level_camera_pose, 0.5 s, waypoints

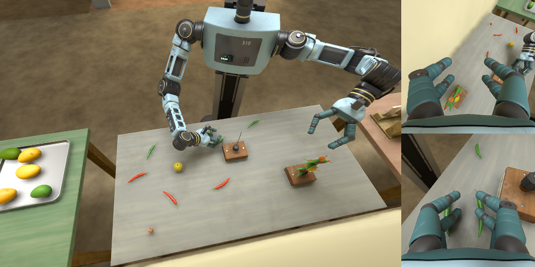R 74 825 483, 69 57 45, 54 0 -84, 25, tips 19 -21 131, 19 21 132, -19 21 131, -19 -21 131. L 381 504 289, -56 64 -52, -68 0 73, 55, tips 19 35 131, 19 -36 131, -19 -35 131, -19 35 131. Base. Camera 1719, 0 86 52, 100 0 0
R518706371569557545554500416025t500500500i500500500m500500500r500500500 L595626322444564448432500573055t500500500i500500500m500500500r500500500 B500500500

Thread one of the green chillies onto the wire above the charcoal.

R521705368569557545554500416026 Lr500501501
